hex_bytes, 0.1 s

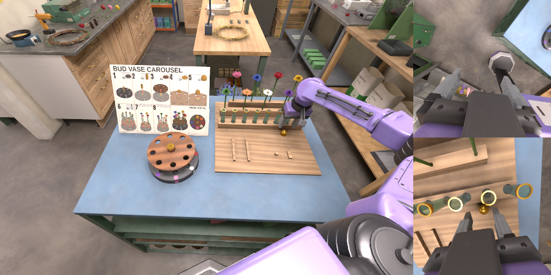R 356 564 555, 1 99 17, 100 0 -4, 48. L -543 194 49, 0 100 0, 92 0 38, 94. Base. Head -23 50. Camera 637, 0 76 65, 100 0 0

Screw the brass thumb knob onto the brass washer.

7D28178A38008008007C9800800800800800800000800800800800800
